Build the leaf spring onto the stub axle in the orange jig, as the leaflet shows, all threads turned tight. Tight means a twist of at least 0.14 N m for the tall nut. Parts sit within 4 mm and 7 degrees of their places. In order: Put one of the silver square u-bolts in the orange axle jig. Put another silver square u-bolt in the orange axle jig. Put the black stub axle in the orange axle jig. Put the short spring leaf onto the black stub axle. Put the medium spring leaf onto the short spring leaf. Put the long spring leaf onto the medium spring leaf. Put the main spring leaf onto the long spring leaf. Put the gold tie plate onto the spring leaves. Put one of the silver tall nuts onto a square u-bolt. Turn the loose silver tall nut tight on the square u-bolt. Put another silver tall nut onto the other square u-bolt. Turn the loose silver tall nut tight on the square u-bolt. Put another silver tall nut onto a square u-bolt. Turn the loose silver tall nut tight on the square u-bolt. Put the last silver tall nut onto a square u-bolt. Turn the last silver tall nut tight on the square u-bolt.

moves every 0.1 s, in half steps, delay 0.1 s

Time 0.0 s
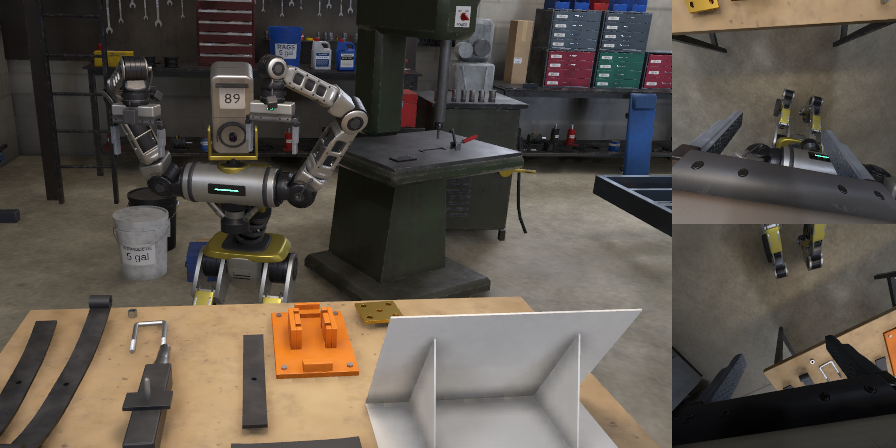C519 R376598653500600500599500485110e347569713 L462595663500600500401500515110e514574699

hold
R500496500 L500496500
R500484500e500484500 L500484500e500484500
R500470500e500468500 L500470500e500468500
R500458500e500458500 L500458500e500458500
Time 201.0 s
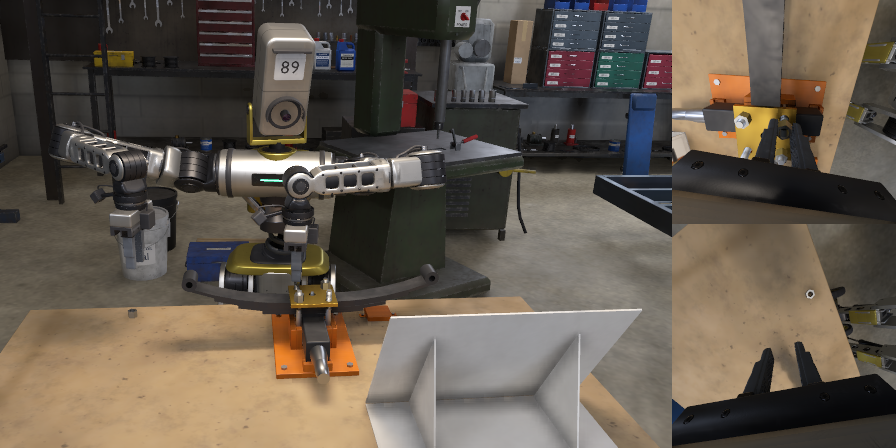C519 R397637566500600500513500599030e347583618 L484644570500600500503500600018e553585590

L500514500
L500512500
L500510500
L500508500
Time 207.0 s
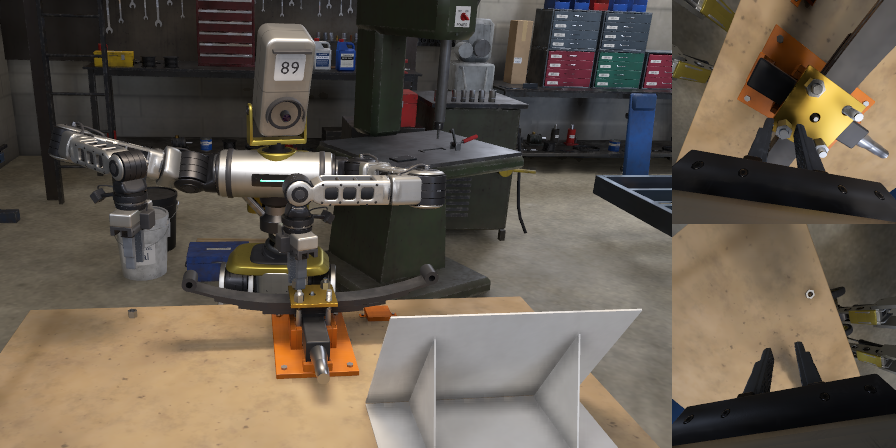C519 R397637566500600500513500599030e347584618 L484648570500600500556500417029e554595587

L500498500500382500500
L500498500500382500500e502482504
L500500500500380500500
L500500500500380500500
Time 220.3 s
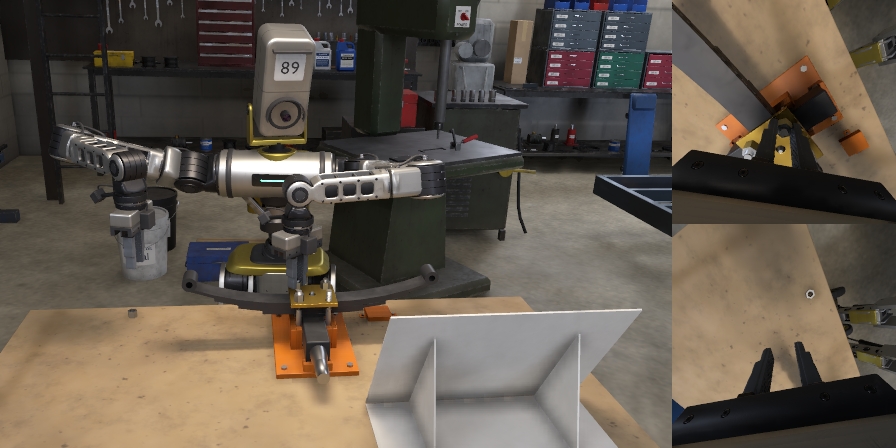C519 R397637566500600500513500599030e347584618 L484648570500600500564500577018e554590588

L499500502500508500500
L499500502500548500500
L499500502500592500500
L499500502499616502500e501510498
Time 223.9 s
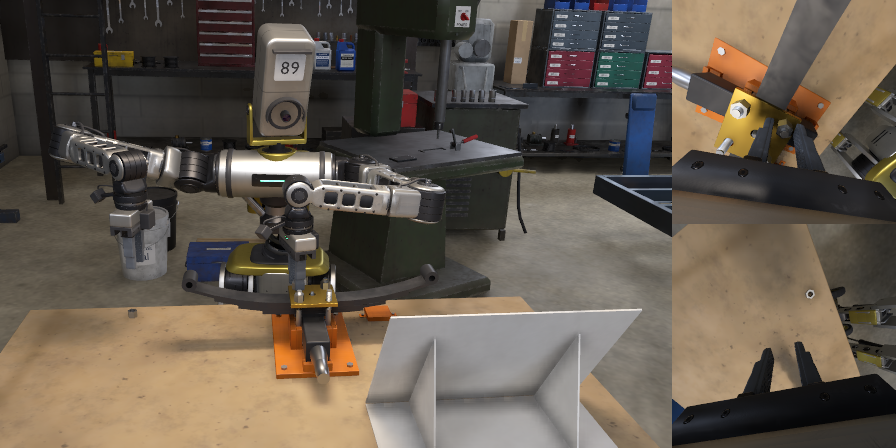C519 R397637566500600500513500599030e347584618 L484649570500600500458500591029e553603586

L500500500500386500500e502490501
L500500500500382500500
L500500500500380500500
L502500501500380500500
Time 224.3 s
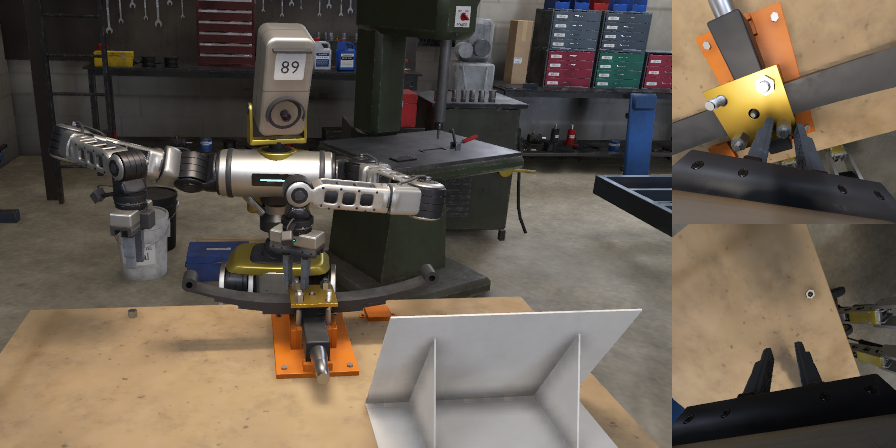C519 R397637566500600500513500599030e347583618 L484649570500600500405500531029e554601586

L500500500500380500500
L500500500500382500500e503486503
L500500500500382500500
L500498500500380500500
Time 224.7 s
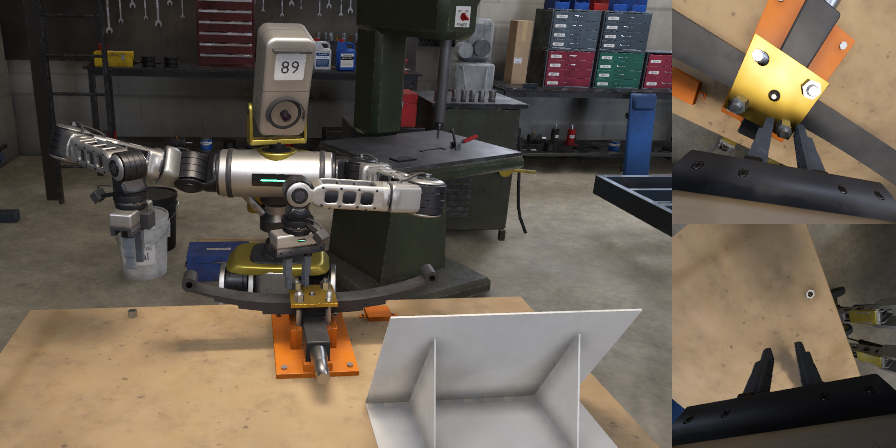C519 R397637566500600500513500599030e347583618 L484649570500600500415500447029e554600587

L499500502500380500500
L500500500500382500500
L500500500500382500500
L500500500500380500500e500484503
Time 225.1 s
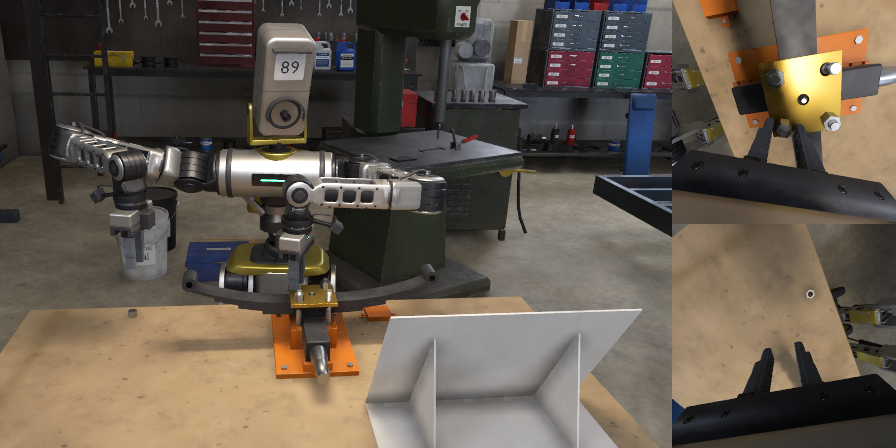C519 R397637566500600500513500599030e347583618 L484649570500600500486500401029e554598587

L500500500500380500500
L500500500500382500500
L500500500500382500500
L500500500500380500500
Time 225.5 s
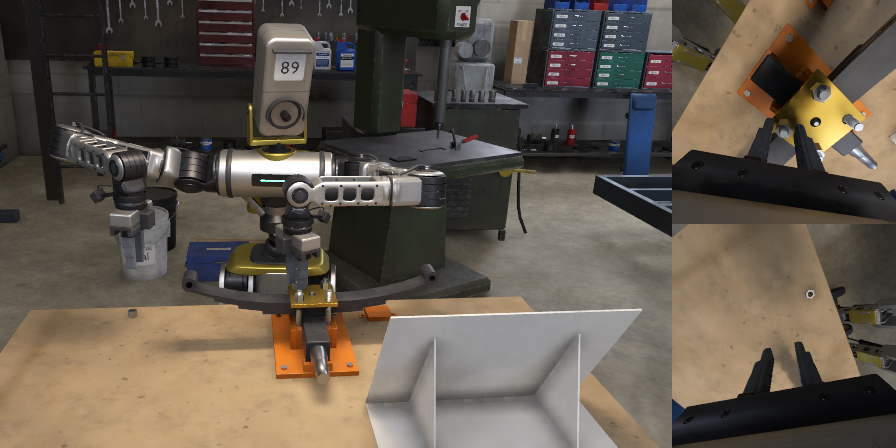C519 R397637566500600500513500599030e347584618 L484649570500600500567500426029e554595587

L500500500500380500500
L500500500500382500500
L500500500500382500500e497482503
L500500500500380500500
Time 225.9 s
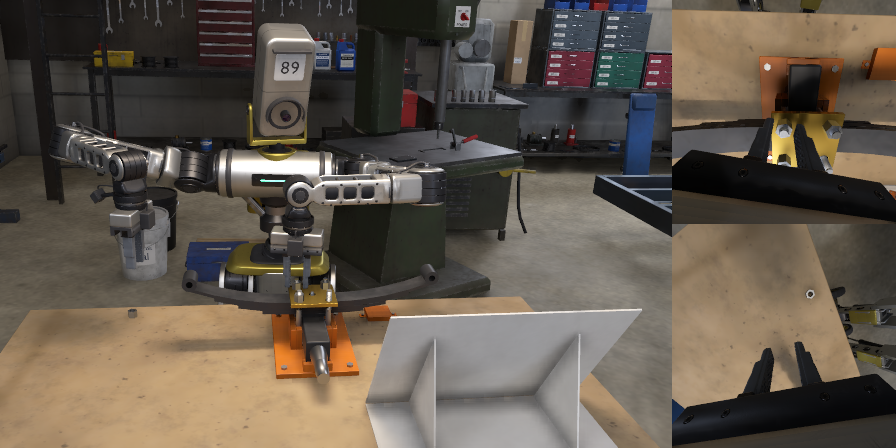C519 R397637566500600500513500599030e347583618 L484649570500600500600500503029e554594588

L500500500501380498500
L500500500500390500471
L500500500500430500500
L500500500500472500500
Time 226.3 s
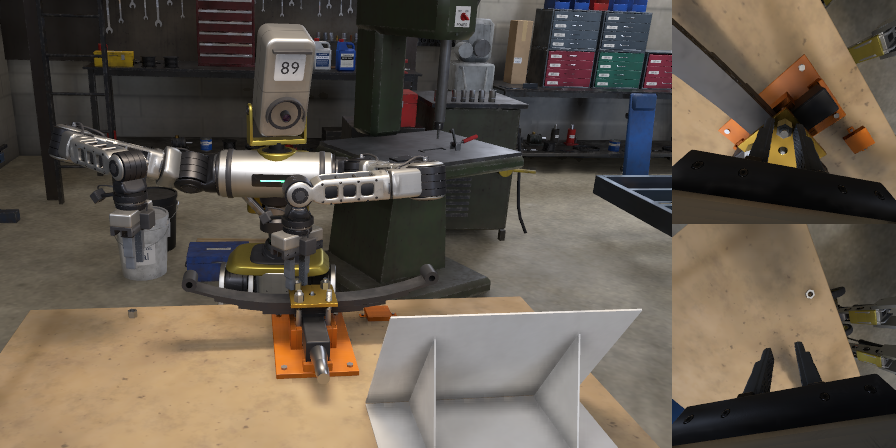C519 R397637566500600500513500599030e347584618 L484649570500600500566500575019e554591588

hold
L500500500500508500500
L500500500500546500500
L500500500500588500500
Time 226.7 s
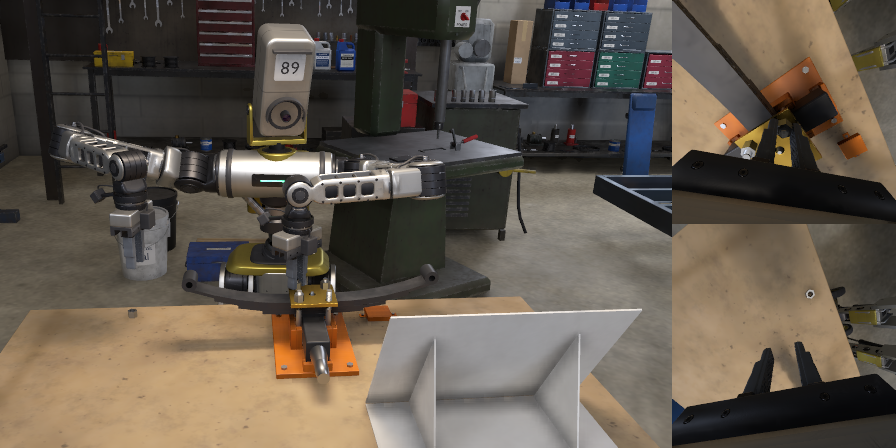C519 R397637566500600500513500599030e347584618 L484649570500600500566500575018e554590588

L500500500500608500500
L500500500500610500500e497506497
L500500500500610500500
L500500500498612499500
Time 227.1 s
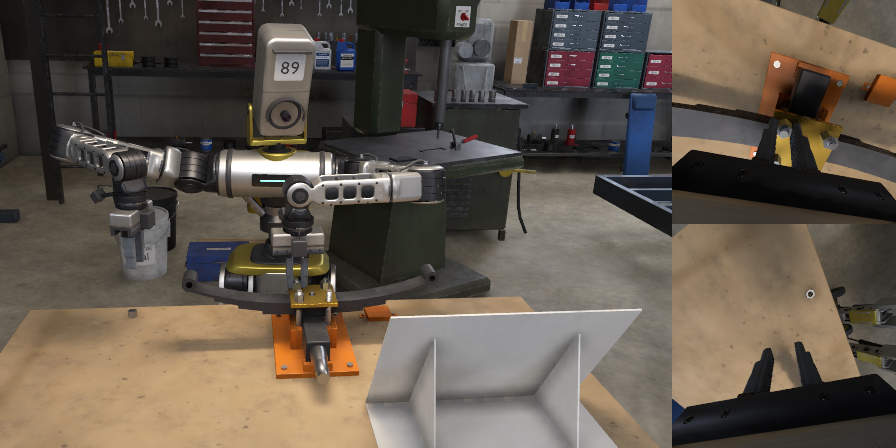C519 R397637566500600500513500599030e347584618 L484649570500600501600500507018e554593588

L500500500497612500500
L500500500499612502500
L500500500500612500500
L500500500500612500500
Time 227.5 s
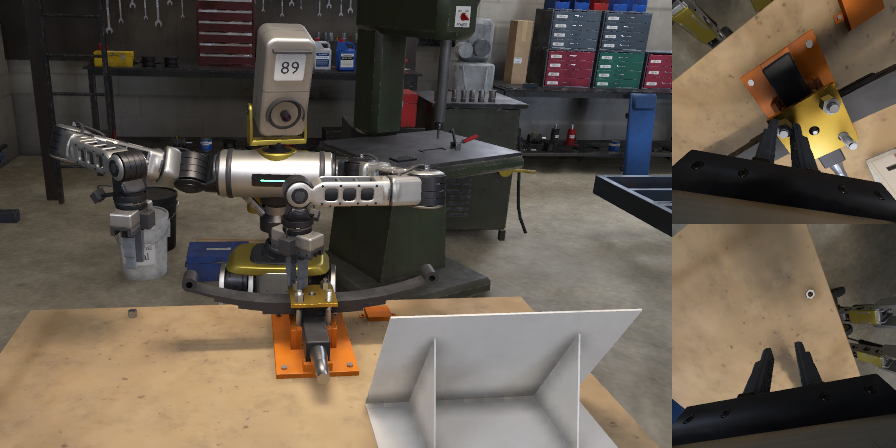C519 R397637566500600500513500599030e347583618 L484649570500600500574500432018e554595587

L500500500499612502500e500504500
L500500500499612502500
L500500500500612500500
L500500500500612500500
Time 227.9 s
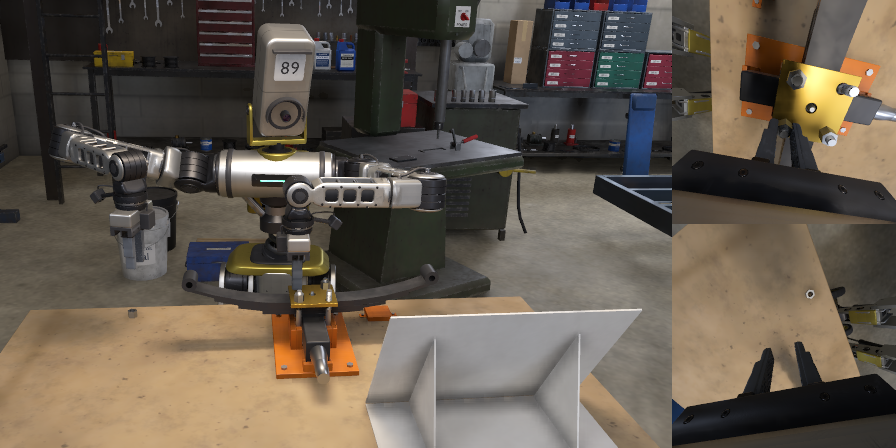C519 R397637566500600500513500599030e347584618 L484649570500600501501501400018e554597587

L500500500499612502500
L500500500499606502500
L498500499497582500500
L498500499497554500500
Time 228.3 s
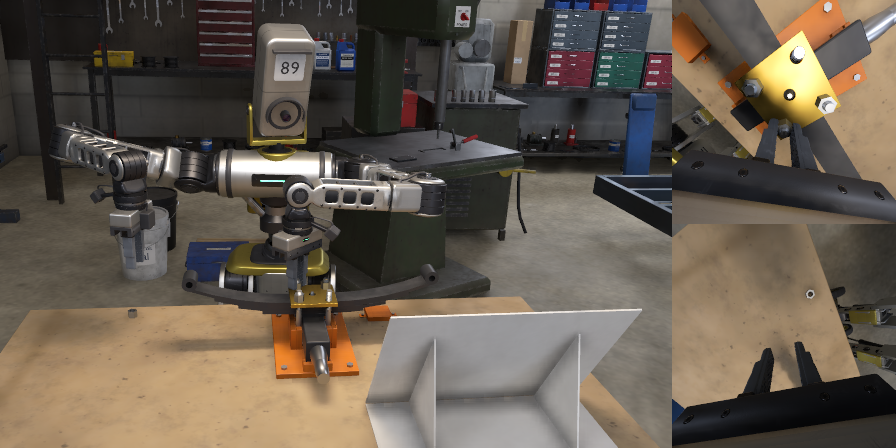C519 R397637566500600500513500599030e347584618 L484649570500600501431500428018e554599587

L498500499500540500500
L498500499500538500500
L498500499500538500500
L498500499500542500500e500496500
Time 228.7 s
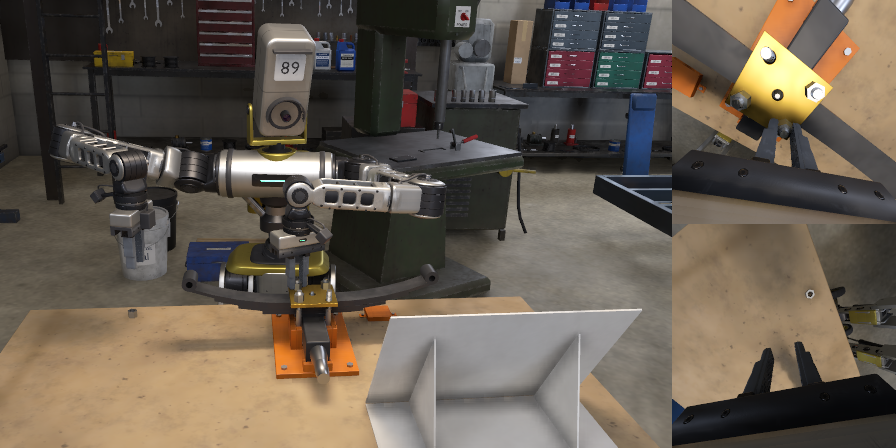C519 R397637566500600500513500599030e347584618 L484649570500600500412500452018e554600587

L498500499500568500500
L498500499500588500500
L498500499500564500500
L500500500500474500500
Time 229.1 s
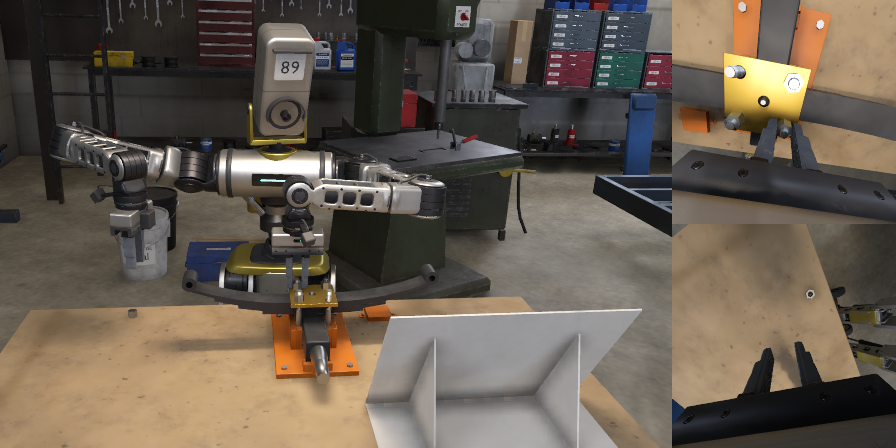C519 R397637566500600500513500599030e347583618 L484649570500600500400500498020e554601587

hold
hold
hold
hold
L500500500500500500511
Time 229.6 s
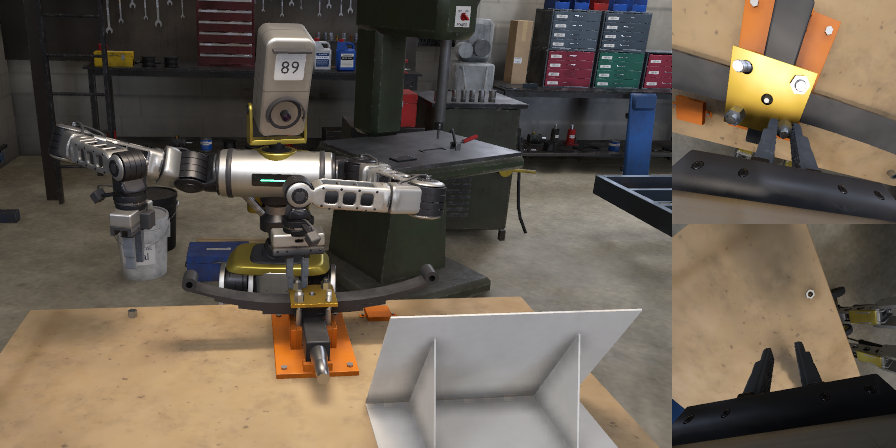C519 R397637566500600500513500599030e347583618 L484649570500600500402500480019e554601587

hold
hold
hold
R499502502500492500510 L500492500
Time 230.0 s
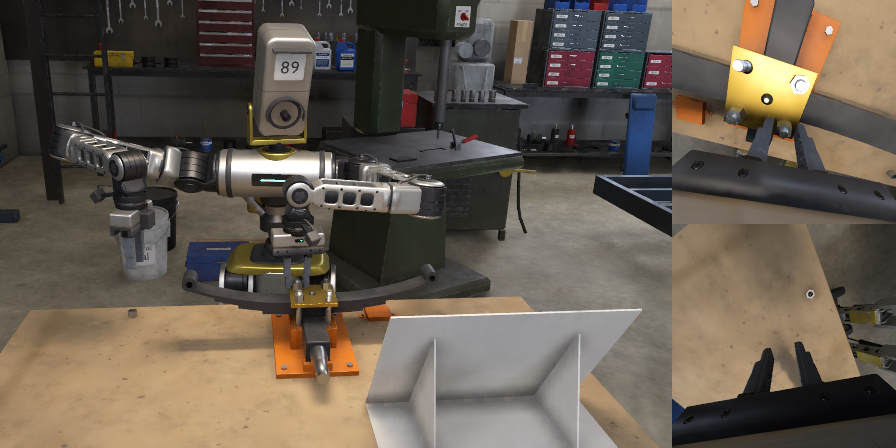C519 R397637566500600500513500599030e347583618 L484649570500600500402500480030e554601587

R496510507500474500500 L500472500
R492520516500454500500 L512450502500496500500
R489530522500434500500 L536436509500488500500
R488534527500420500500 L564434517500480500500
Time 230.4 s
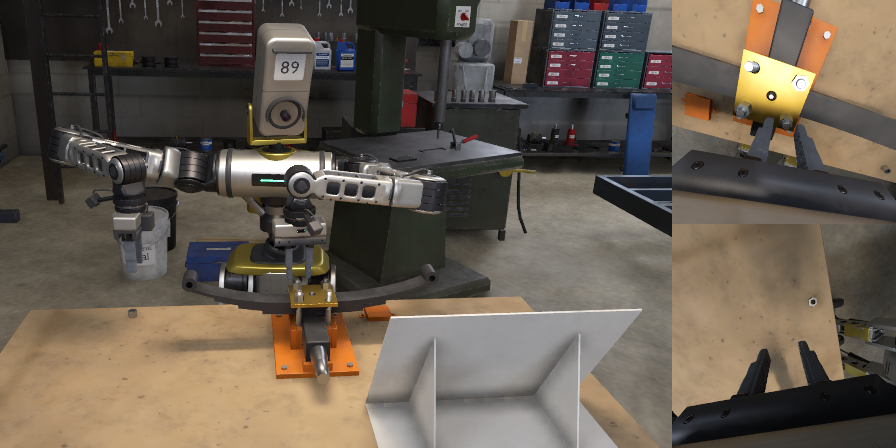C519 R395640568500600500489500599040e345585619 L486642570500600500403500478030e554598587

R486538530500414500500 L586446522500472500500
R486538530500412500500e483526527 L599458525500466500500e580482564
R486538530500410500500e484524528 L606464526500464500500
R486536530500410500500e486524530 L608466527501464498500
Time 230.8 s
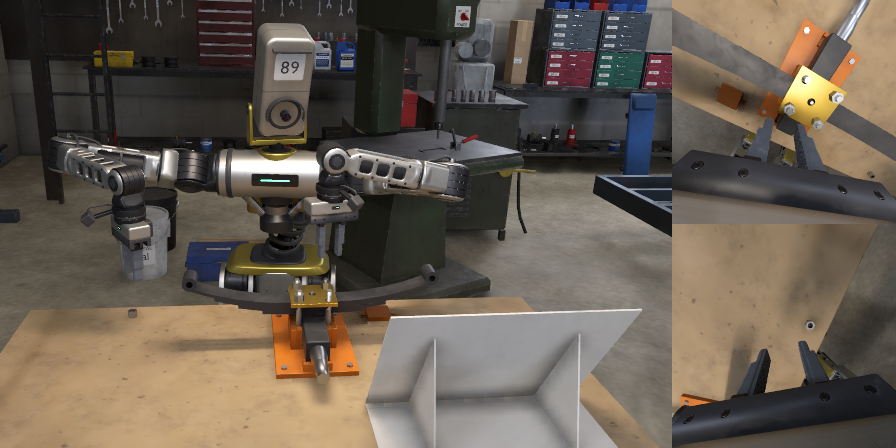C519 R393648574500600500432500573040e341592624 L504630575500600500410500457030e568593597

R486538530500410500500 L608468527501462498500
R486538530500410500500 L608470527501462498500
R486540530500410500500 L609468526500464500500
R486540530500412500500 L604470525500464500500
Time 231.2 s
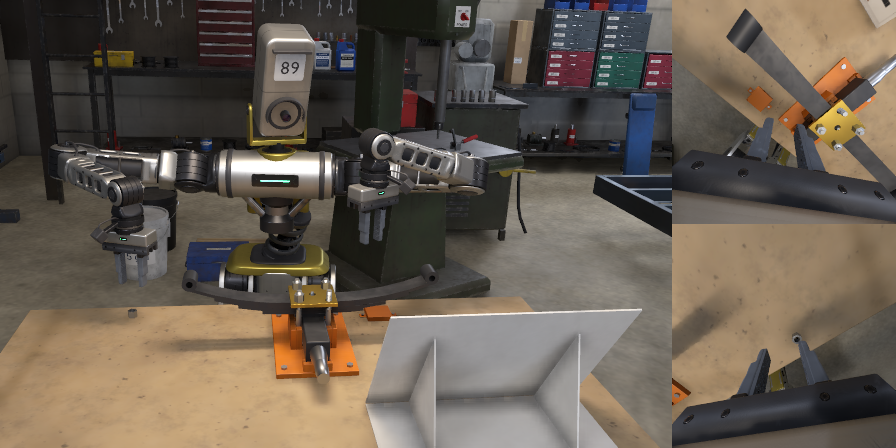C519 R390656581500600500401500516040e338598630 L527624581500600500424500435030e583594614

R487540528500416500500 L599474525501466498500
R490540525500426500500 L587484520501472498500e526506566
R492538519500444500500 L564496514501478498500e517504551
R494530510500464500500 L539504509501486498500e510504532
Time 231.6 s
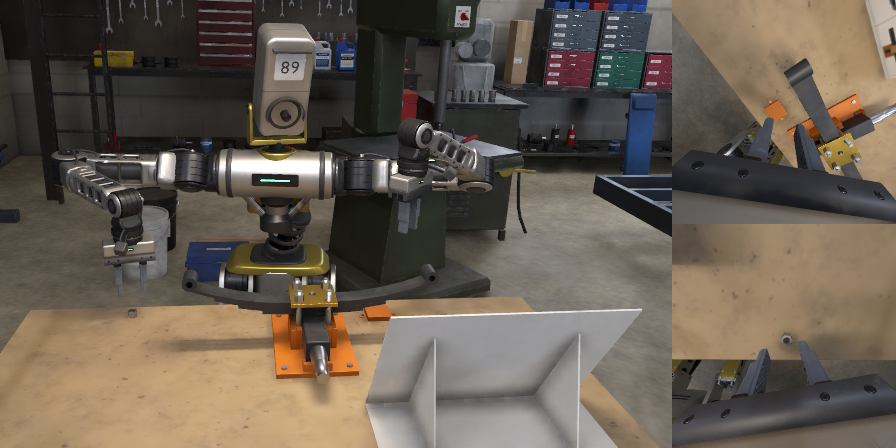C519 R387665586500600500408500460040e336604637 L547619585499600500441499419030e591597631

R496516505500484500500 L517504504e506502518
L506502499e502500504
L500500500500500500500
hold
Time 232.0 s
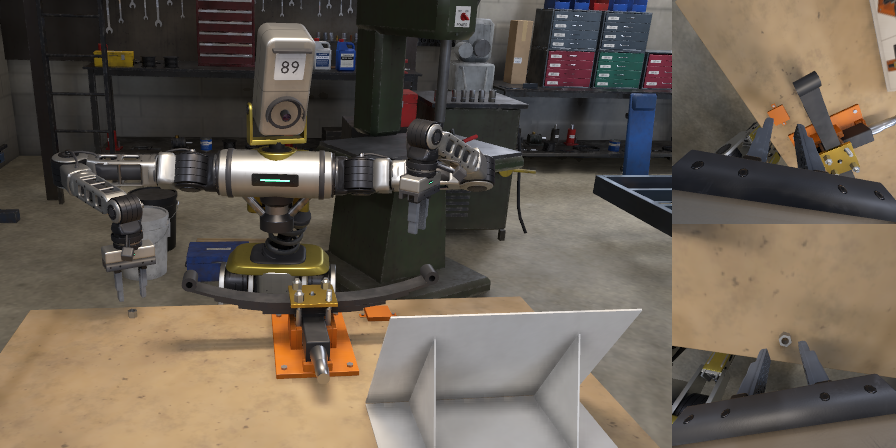C519 R386668587500600500414500450040e336605639 L550620586500600500445500417030e593597635

hold
R498526499500500500492
R497552497
R497556497
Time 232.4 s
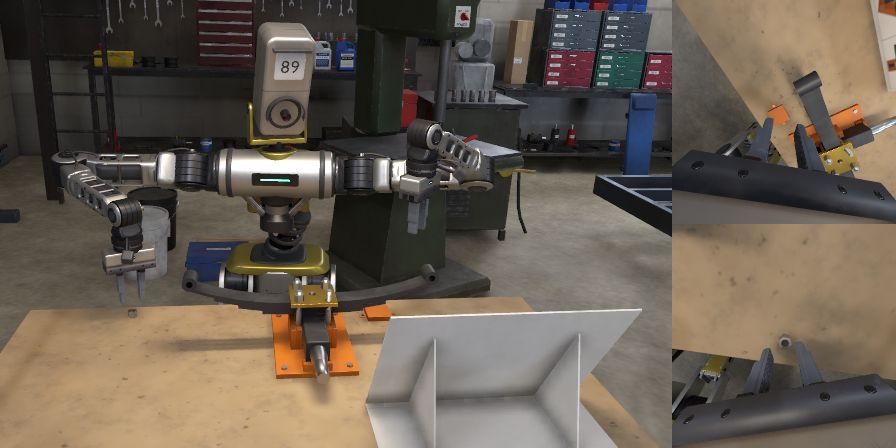C519 R386671587500600500414500450032e336605638 L550620586500600500445500417030e593597635

R498542499
R500522500
hold
R500500500
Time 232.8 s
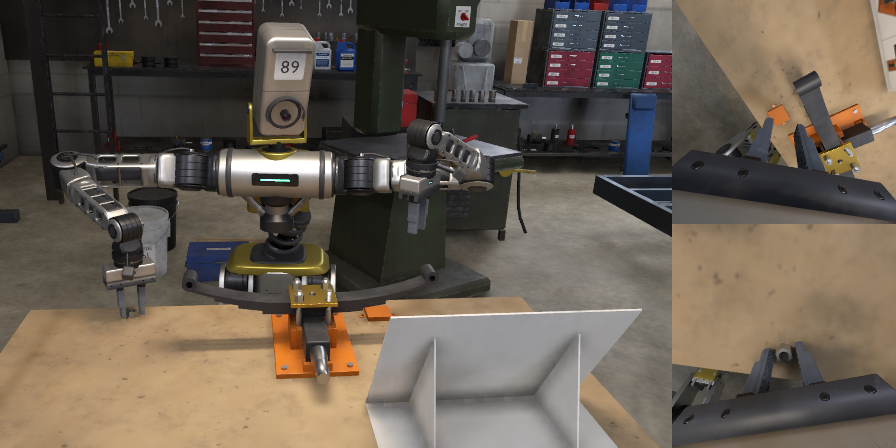C519 R386679587500600500414500450032e337605636 L550620586500600500445500417030e593597635

R500500500500498500468
hold
hold
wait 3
R500474500
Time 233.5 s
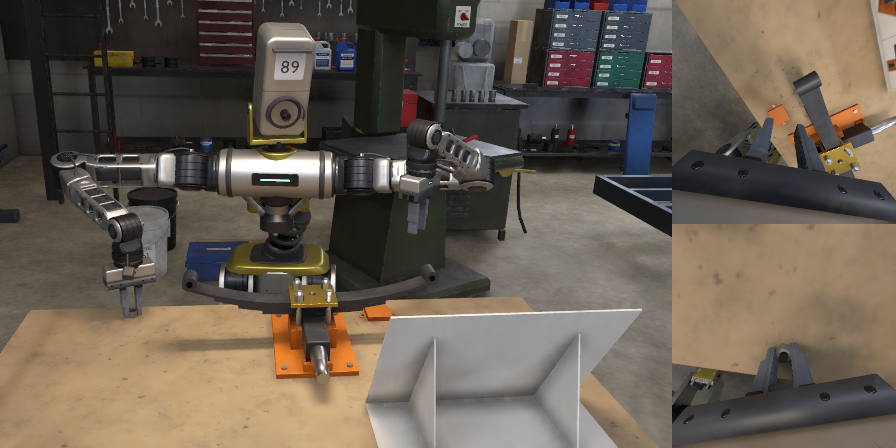C519 R386679587500600500414500449018e337605636 L550620586500600500445500417030e593597635

R503446500
R511416499500492500500
R523398498502484501500
R544392497502466501500
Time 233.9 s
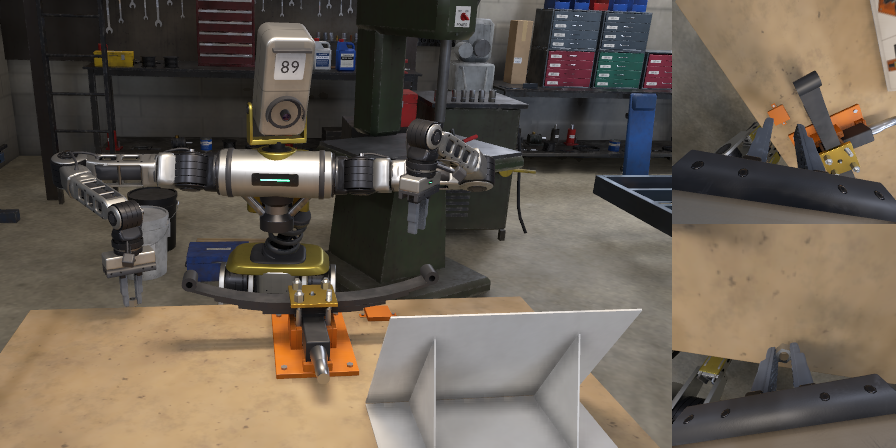C519 R387669587500600500415500447018e336605638 L550620586500600500445500417030e593597635

R565402500502450501500
R584428502500436500500
R594454503501428498500
R600472505501424498500
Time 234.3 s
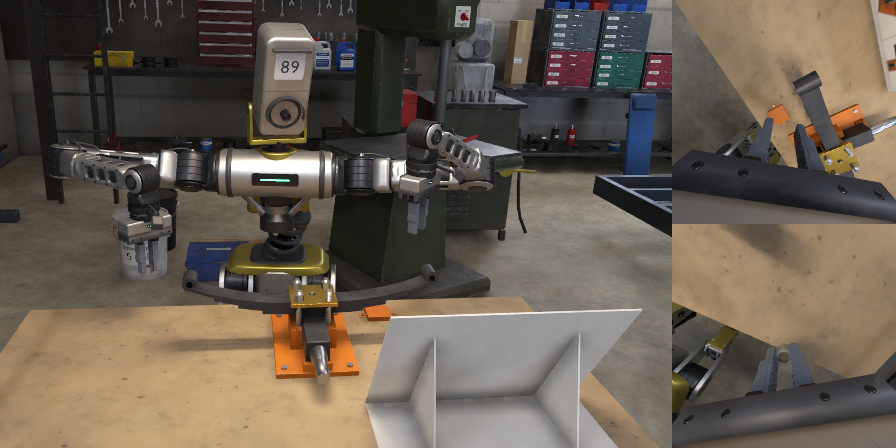C519 R399649587499600500437499422018e340596627 L550620586500600500445500417030e593597635

R601484506501424498500
R600490508500424500500
R596490510501424498500
R596490507501424498500
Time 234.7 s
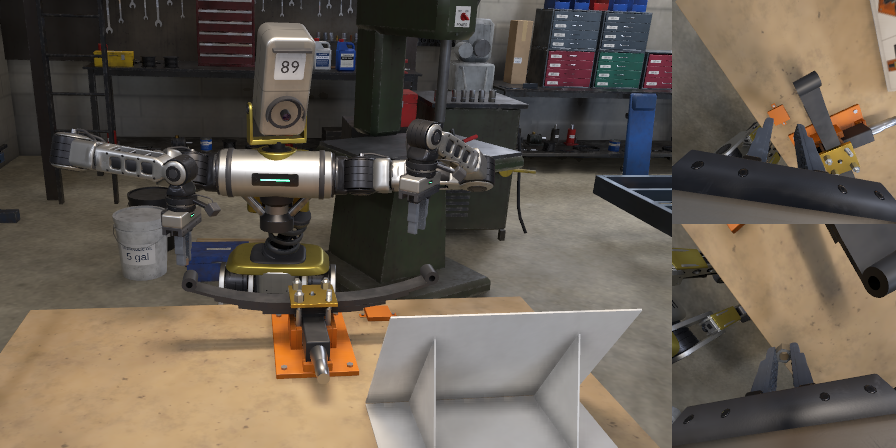C519 R420644588499600500488500401018e352585608 L550620586500600500445500417030e593597635

R595490501500426497500e582474433
R593490494500426497500e586478441
R590488489501426498500
R589488483500424500500
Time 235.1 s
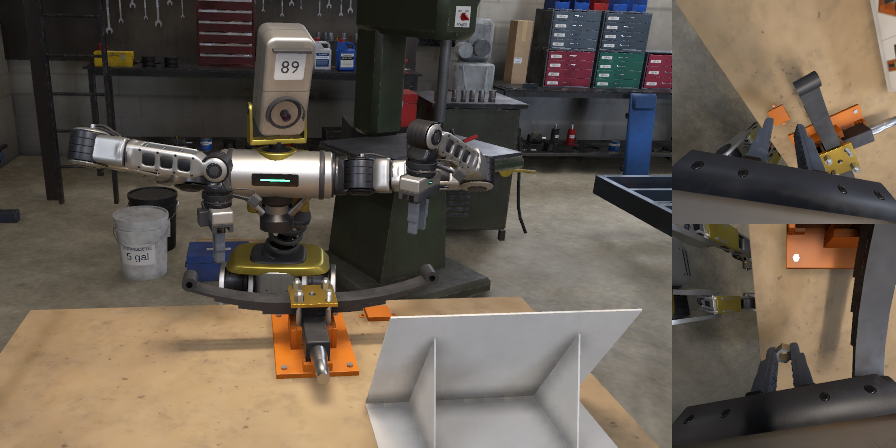C519 R440642588500600500542500409018e369580594 L550620586500600500445500417030e593597635

R588488479498424499500
R586490472498426499500
R583490465501426498500
R583490460500424500500e580508476
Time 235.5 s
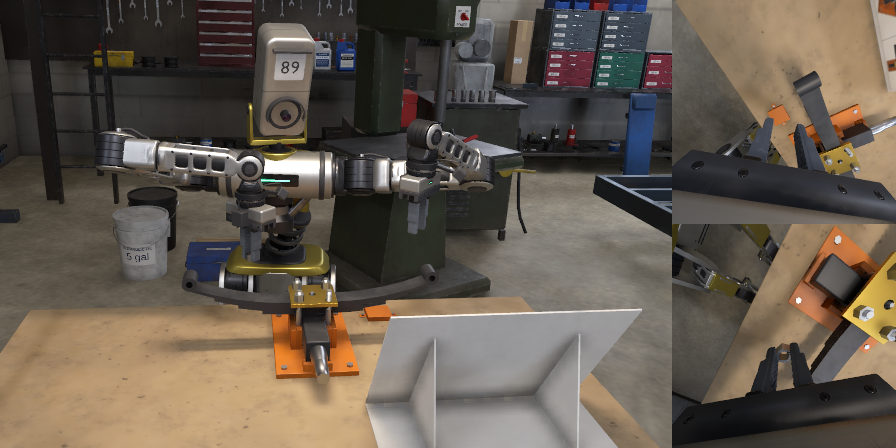C519 R459639584500600500584500445018e387580584 L550620586500600500445500417030e593597635

R582490454498424499500e581508481
R581488450498424499500e580512486
R580488447500426500500e581516490
R580490444500426500500e585516495
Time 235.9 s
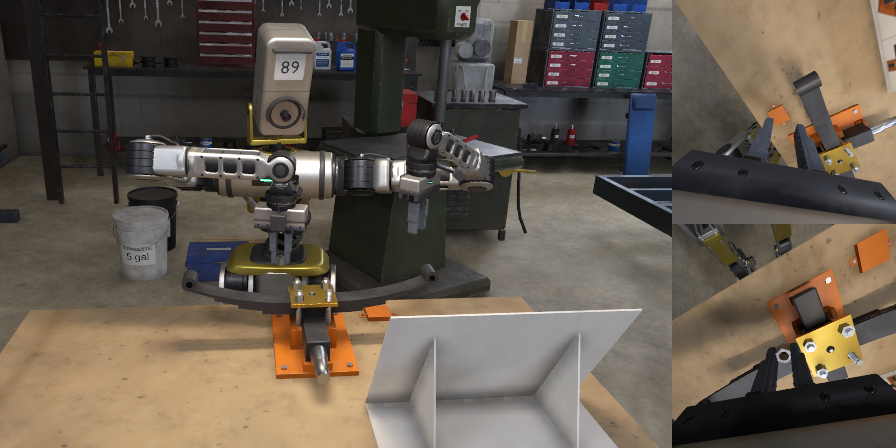C519 R477637575500600500600500497018e405583579 L550620586500600500445500417030e593597635

R579492443498424499500
R575494445498426499500
R569498451498434499500
R555504462498448499500
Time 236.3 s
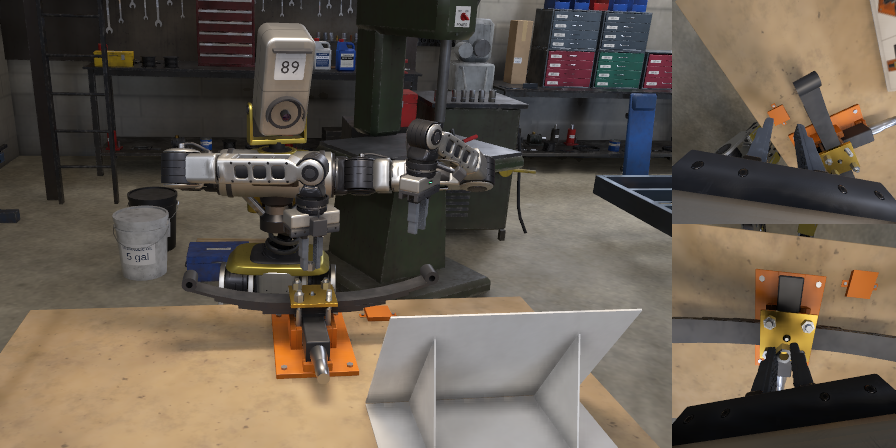C519 R493635563500600501587500550018e424586579 L550620586500600500445500417030e593597635

R536510473498464499500
R517508483498482499500 L500500500
hold
hold
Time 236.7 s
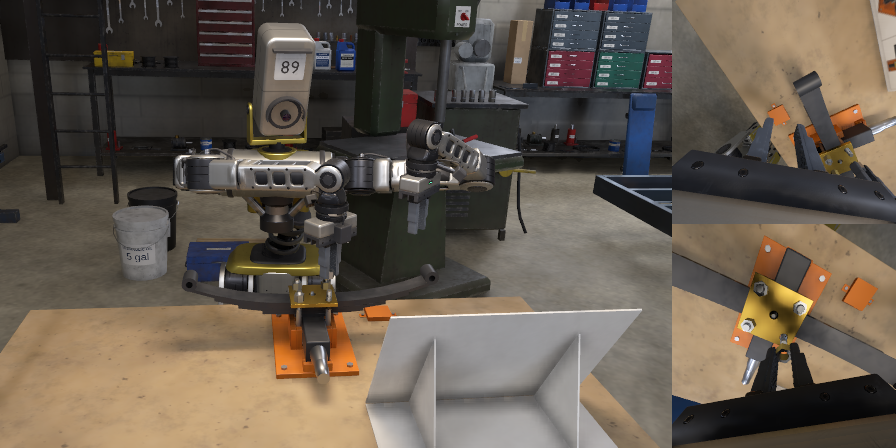C519 R502637557500600501569499572018e434589582 L550620586500600500445500417030e593597635

hold
R501510498499490502500
R501520498499478502500
R501526498500474500500
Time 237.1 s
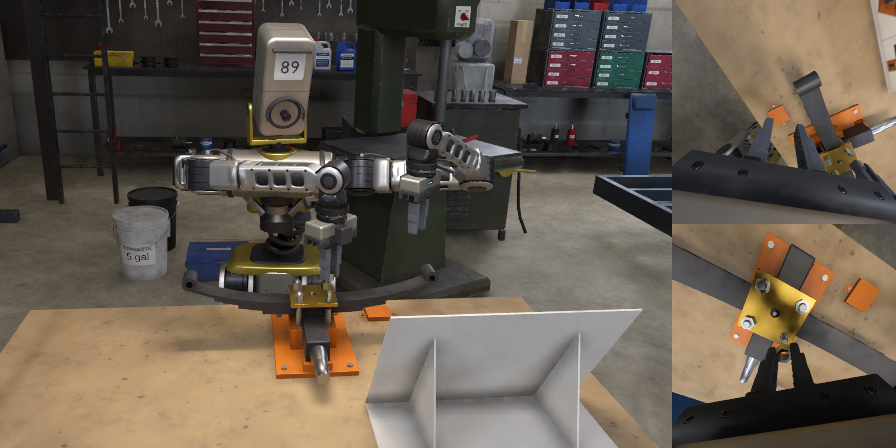C519 R502638557500600500566500575018e435589582 L550620586500600500445500417030e593597635

R500526500500476500500
R500522500500480500500
R500516500500486500500
R500512500500492500500
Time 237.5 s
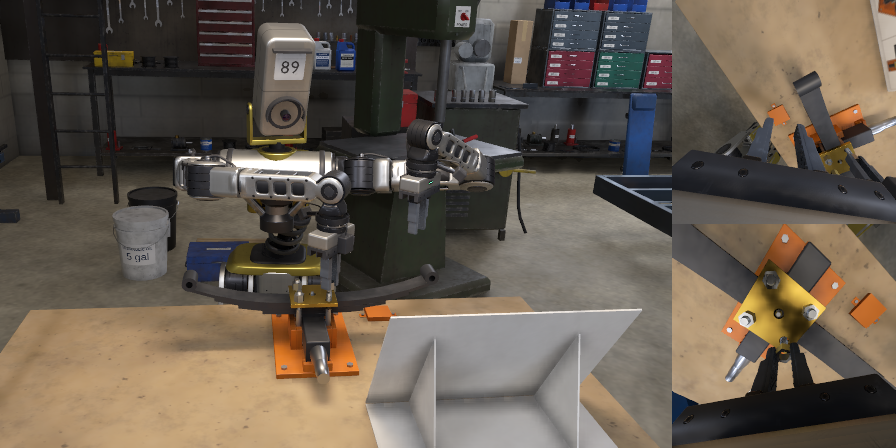C519 R502643557500600500552500585018e434592581 L550620586500600500445500417030e593597635

R500512500
R500514500
R500516500
R500514500
